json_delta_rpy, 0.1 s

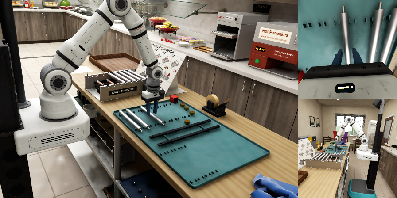R 525 -32 36, 0 0 -100, -100 -2 0, 32. Base. Camera -152 -1054 635, 50 77 -39, 85 -52 6

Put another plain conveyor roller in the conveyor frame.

{"arm": {"position": {"x": 0.1, "y": -0.4, "z": -5.1}}}
